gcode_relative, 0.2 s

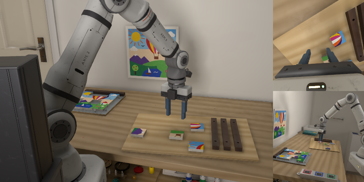R 416 -364 65, 0 1 -100, -49 -87 -1, 55. Base. Camera -669 -313 561, 94 9 -34, 8 -100 -4

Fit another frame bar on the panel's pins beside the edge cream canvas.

G91 G1 X-21.2 Y-48.9 Z-2.8 A0.0 B0.1 C7.5 S55.0
